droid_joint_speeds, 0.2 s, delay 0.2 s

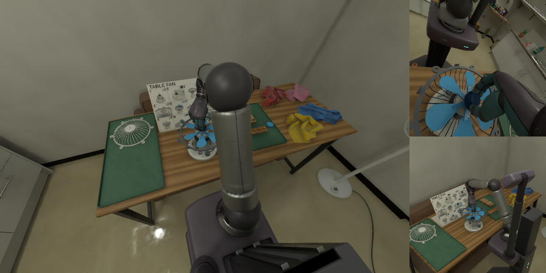R joints -3 31 -13 82 23 102 -155, 460 8 205, 0 0 -100, -80 60 0, 23, tips 15 26 124, 24 64 125, 7 64 125, -10 42 56, -22 42 51. Torso joints 628. Base. Camera 14 132 707, 59 -18 -79, -30 -95 0

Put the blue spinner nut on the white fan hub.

[0.01, 0.01, 0.00, -0.01, 0.00, 0.00, -0.01, 0.91, 0.000, 0.000, 0.000, 0.000, 0.000, 0.000, 0.000, 0.000, 0.000, 0.000, 0.000, 0.000, 0.000, 0.000, 0.000, 0.000, 0.000, 0.000, 0.00]
